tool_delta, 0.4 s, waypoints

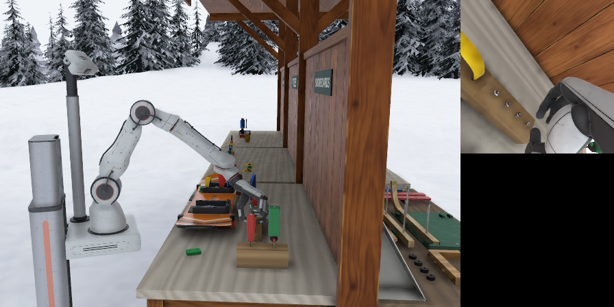R 102 605 1722, -2 95 -31, 100 0 -7, 10, tips 24 44 155, 25 89 157, 9 62 105, -14 57 94, -30 55 85. Base. Camera 677, 0 17 99, 100 0 0

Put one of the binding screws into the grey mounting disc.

R509508522500500499501t500501500i500500500m500501500r500500500l500500500 B500500500
